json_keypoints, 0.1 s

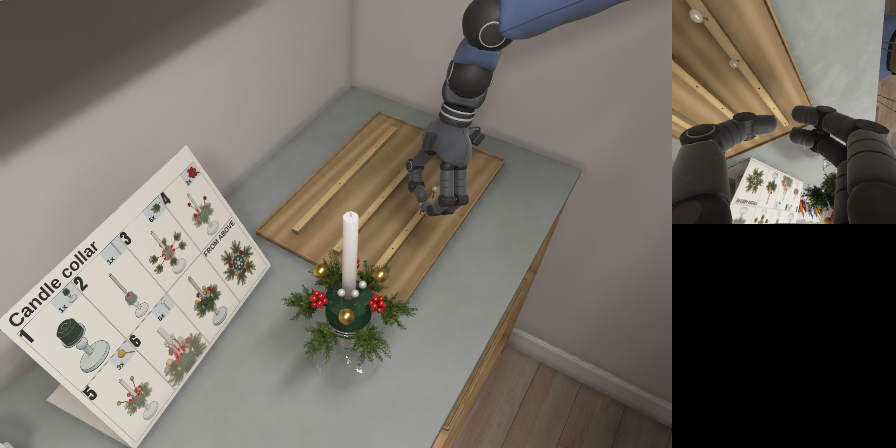R 688 -514 127, 3 32 -95, -86 50 14, 16, tips 0 -20 159, 15 18 160, -15 18 160. Base. Camera 400 226 898, 38 -57 -73, -83 -56 0
{"arm": {"points": [684.0, -552.2, 240.1, 703.2, -522.4, 124.0, 672.7, -504.8, 129.0], "thumb": [0.0, -19.9, 158.8], "index": [15.2, 18.1, 159.6], "middle": [-15.2, 18.1, 160.1]}, "base": [0.0, 0.0, 0.000]}

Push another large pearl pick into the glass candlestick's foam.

{"arm": {"points": [695.7, -595.2, 213.1, 716.5, -564.7, 97.5, 685.9, -547.3, 102.1], "thumb": [0.0, -19.5, 158.8], "index": [15.2, 18.1, 159.5], "middle": [-15.2, 18.3, 159.9]}}
